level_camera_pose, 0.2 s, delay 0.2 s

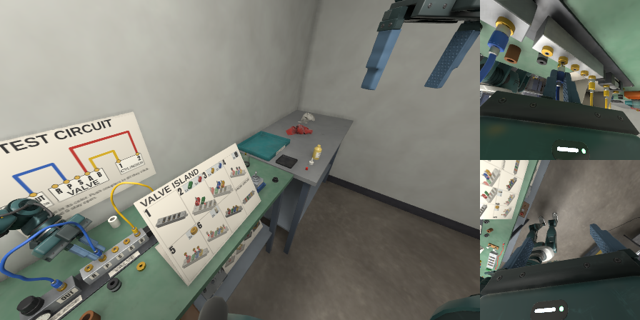R 265 36 285, 0 100 0, 99 0 13, 110. L -433 501 247, 65 75 -10, 15 0 99, 14. Base. Camera 1436, 0 55 83, 100 0 0
R566509321500600500599500513110 L392625312565575490515500599014 B500500500

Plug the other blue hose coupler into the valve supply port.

L392628312564576490515501599000
